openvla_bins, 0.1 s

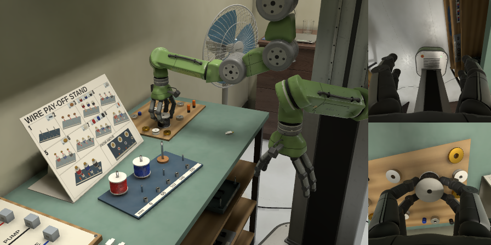R -87 -23 1611, 3 89 45, -59 38 -72, 39, tips 19 -27 146, 18 27 146, -18 26 146, -18 -27 146. L 272 155 1053, 3 89 45, -74 -28 61, 126, tips 18 74 147, 18 -74 147, -18 -74 147, -18 74 147. Base. Camera 748, -3 -89 -45

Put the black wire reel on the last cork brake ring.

128 124 122 128 128 128 48 128 127 128 128 130 129 128 130 129 128 126 129 128 128 128 128 128 128 255 128 128 128 128 128 128 128 128 128 128 128 128 128 128 128
